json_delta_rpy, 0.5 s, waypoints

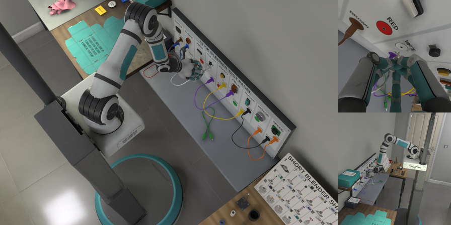R 631 55 210, 68 -34 -65, -34 -93 13, 7, tips 0 -10 141, 6 -2 139, 5 8 140, -4 13 142, -11 -9 142. Base. Camera -69 -649 1692, 25 38 -89, 75 -66 -7

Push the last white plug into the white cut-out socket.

{"arm": {"position": {"x": 13.6, "y": -1.7, "z": -0.4}, "rotation": {"roll": -0.2, "pitch": 0.1, "yaw": 0.5}, "grip": 0.00, "thumb": {"thumb_x": 0.0, "thumb_y": 12.5, "thumb_z": -9.0}, "index": {"index_x": -16.4, "index_y": 5.6, "index_z": -13.7}, "middle": {"middle_x": -12.0, "middle_y": -16.6, "middle_z": -15.1}, "ring": {"ring_x": 6.2, "ring_y": -26.0, "ring_z": -18.1}, "little": {"little_x": 22.0, "little_y": 17.0, "little_z": -20.0}}}
